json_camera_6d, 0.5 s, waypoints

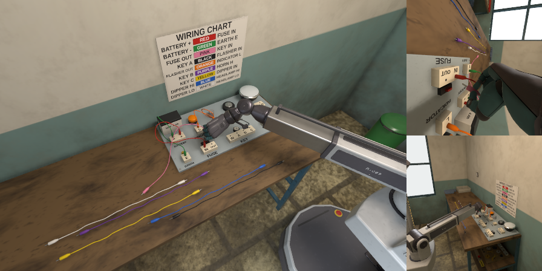R 12 -9 978, -60 14 79, -54 65 -53, 0, tips 18 37 104, 19 56 103, 7 33 70, -8 28 65, -17 31 57. Base. Camera 841, -3 -65 -76
{"arm": {"position": [0.012, -0.009, 0.978], "rotation": [0.591, 0.744, 0.311, -0.544, 0.653, -0.528], "gripper": 0.000, "thumb": [0.018, 0.037, 0.104], "index": [0.019, 0.056, 0.103], "middle": [0.007, 0.033, 0.070], "ring": [-0.008, 0.028, 0.065], "little": [-0.017, 0.031, 0.057]}, "base": [0.000, 0.000, 0.000]}

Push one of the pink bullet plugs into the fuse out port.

{"arm": {"position": [0.013, 0.009, 1.000], "rotation": [0.592, 0.744, 0.311, -0.544, 0.653, -0.528], "gripper": 0.000, "thumb": [0.019, 0.043, 0.102], "index": [0.020, 0.051, 0.100], "middle": [0.007, 0.032, 0.070], "ring": [-0.009, 0.029, 0.063], "little": [-0.016, 0.031, 0.058]}, "base": [0.000, 0.000, 0.000]}
